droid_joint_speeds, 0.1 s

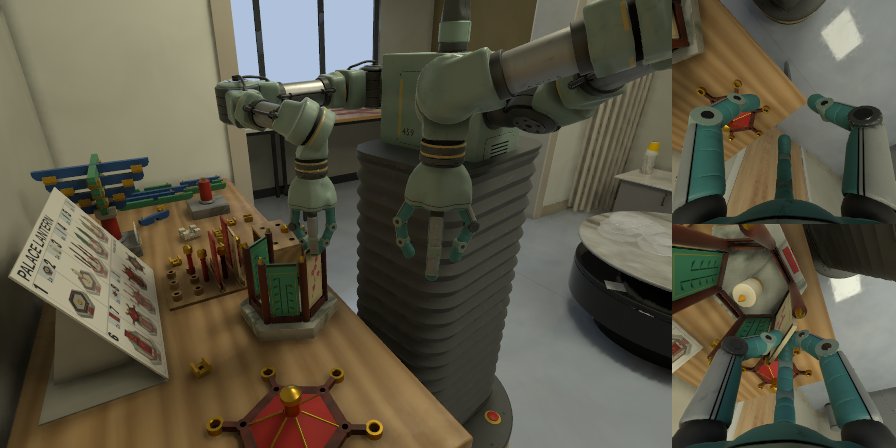R joints 89 15 -93 110 -127 105 129, 417 0 175, 3 1 -100, -39 92 0, 0, tips 0 -10 146, 6 4 146, -4 5 145. L joints 126 50 -129 132 -102 81 -154, 368 244 240, 0 0 -100, -92 39 0, 62, tips 0 39 147, 33 -20 147, -34 -19 147. Torso joints 376. Base. Camera 799 552 532, -57 -71 -41, -78 63 -2

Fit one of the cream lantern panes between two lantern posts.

[-0.08, -0.01, -0.05, -0.01, -0.07, -0.05, 0.03, 0.73, 0.000, 0.000, 0.000, 0.000, 0.000, 0.000, 0.000, 0.000, 0.000, 0.00, 0.00, 0.00, 0.00, 0.00, 0.00, 0.00, 0.56, 0.000, 0.000, 0.000, 0.000, 0.000, 0.000, 0.000, 0.000, 0.000, 0.000, 0.000, 0.000, 0.00]
